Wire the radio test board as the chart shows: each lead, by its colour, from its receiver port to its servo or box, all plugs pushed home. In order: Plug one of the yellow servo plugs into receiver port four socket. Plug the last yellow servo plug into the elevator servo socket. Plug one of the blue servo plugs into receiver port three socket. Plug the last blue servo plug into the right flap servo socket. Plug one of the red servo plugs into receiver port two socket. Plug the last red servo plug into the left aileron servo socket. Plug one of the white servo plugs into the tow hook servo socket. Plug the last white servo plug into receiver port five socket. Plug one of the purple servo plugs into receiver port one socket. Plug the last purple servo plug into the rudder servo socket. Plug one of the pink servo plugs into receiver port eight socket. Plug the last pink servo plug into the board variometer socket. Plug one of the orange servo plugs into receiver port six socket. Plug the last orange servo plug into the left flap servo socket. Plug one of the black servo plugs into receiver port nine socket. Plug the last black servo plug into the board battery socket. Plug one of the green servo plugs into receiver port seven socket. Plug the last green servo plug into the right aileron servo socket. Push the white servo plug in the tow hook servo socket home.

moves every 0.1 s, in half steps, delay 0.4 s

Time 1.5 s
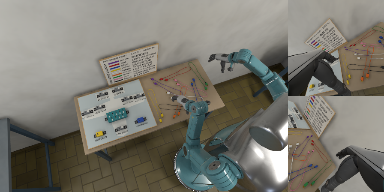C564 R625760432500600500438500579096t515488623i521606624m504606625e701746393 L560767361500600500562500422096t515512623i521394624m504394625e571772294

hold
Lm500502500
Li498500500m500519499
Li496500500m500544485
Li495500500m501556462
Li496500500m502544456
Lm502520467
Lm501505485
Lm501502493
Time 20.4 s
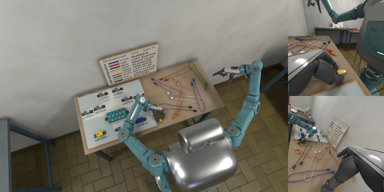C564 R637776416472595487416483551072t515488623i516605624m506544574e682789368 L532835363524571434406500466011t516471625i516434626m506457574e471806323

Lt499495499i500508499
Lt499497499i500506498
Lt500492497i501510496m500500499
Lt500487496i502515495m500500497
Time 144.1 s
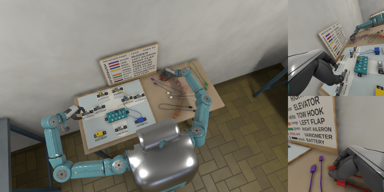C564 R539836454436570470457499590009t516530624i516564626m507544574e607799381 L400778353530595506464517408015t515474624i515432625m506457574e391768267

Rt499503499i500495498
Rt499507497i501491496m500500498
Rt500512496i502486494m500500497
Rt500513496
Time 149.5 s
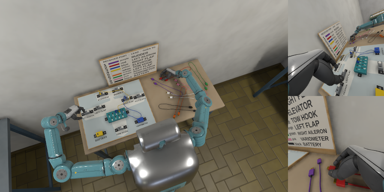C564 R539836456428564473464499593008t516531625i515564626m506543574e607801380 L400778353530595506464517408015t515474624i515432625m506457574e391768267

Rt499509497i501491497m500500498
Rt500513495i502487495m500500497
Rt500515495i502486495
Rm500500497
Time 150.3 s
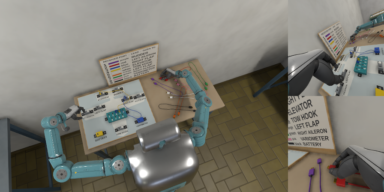C564 R539836456428564472464499593002t517535624i516560626m506544570e607802380 L400778353530595506464517408015t515474624i515432625m506457574e391768267

hold
R501504498
R499486497t500513496m500500497e511486502
R499462497499500497500
R493436496503500492500t501511496i502488496
R486424492506500483500t500507498i501492498m500501498
R477428488511500474500t500506498i501494498m500501499
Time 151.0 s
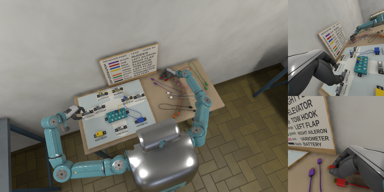C564 R539836455429564472463500593002t516535624i516560625m507544566e608801380 L400778353530595506464517408015t515474624i515432625m506457574e391768267

R473438486513500468500t500508498i501492498m500501500
R471452482512500465500t500509497i501491497
R469460481512502465500t501510497i502489497
R468468480514500466500t501512497i502488496
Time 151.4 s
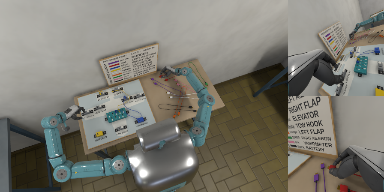C564 R537822454435571474464500593003t516534624i516560626m507544563e612791381 L400778353530595506464517408015t515474624i515432625m506457574e391768267

R467474482514500466500t501513496i502487495m500500499
R467480482512500465500i502486495e467460515
R465482481512500465500t501509497i501490497
R465484481514500466500t501506498i501494498
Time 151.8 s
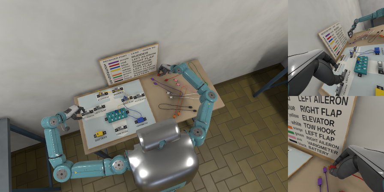C564 R531813451455587482464501593003t516534624i516560626m507545563e610782384 L400778353530595506464517408015t515474624i515432625m506457574e391768267

R463488479514500466500m500500501
R463490479512502465500m500500502
R464490478512502465500
R464492478514500466500
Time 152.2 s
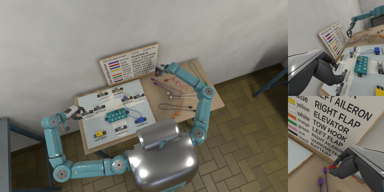C564 R525809447479597491464501593004t516534624i516560625m507545563e602774387 L400778353530595506464517408015t515474624i515432625m506457574e391768267

R462494478514500466500
R460494477512500465500
R460494477513500464500
R460494477513500464500e418472491
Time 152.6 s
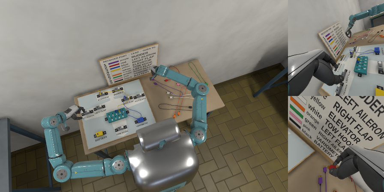C564 R518807443504600501466501594004t516534624i516561625m507545564e589769390 L400778353530595506464517408015t515474624i515432625m506457574e391768267

R458492476514500466500
R458490474514502466500
R456488472514502466500
R452480470514500466500
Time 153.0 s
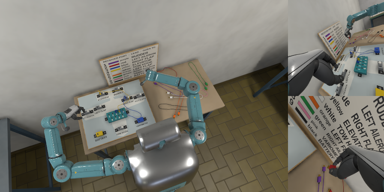C564 R510806439530595510466501594004t516534624i516561625m507545564e572763389 L400778353530595506464517408015t515474624i515432625m506457574e391768267

R451478472513500468500
R468484483508500479500
R488494493
hold
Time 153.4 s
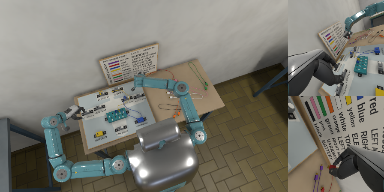C564 R503803434551584518467500594004t516534624i516561625m507545564e558761386 L400778353530595506464517408015t515474624i515432625m506457574e391768267

hold
hold
hold
hold
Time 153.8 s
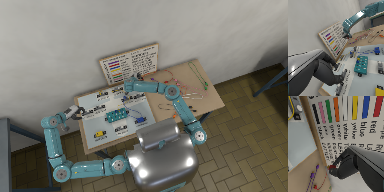C564 R497799431563574523467499594004t516534624i516561625m507545564e546760381 L400778353530595506464517408015t515474624i515432625m506457574e391768267

hold
B498504500
B493513500
B488523500
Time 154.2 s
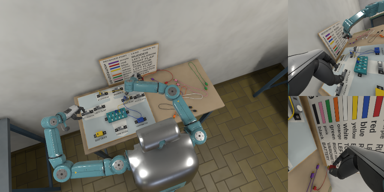C564 R497799431563574523467499594004t516534624i516561625m507545564e546760381 L400778353530595506464517408015t515474624i515432625m506457574e391768267

B484532500
B480541500
B477547500
B474552500
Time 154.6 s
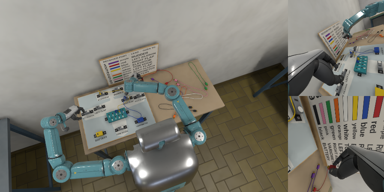C564 R495800428563575522467500594004t516534624i516561625m507545564e542760377 L398778350530595506464517408015t515474624i515432625m506457574e387768263

B472556500
B472558500
B472558500
B472556500
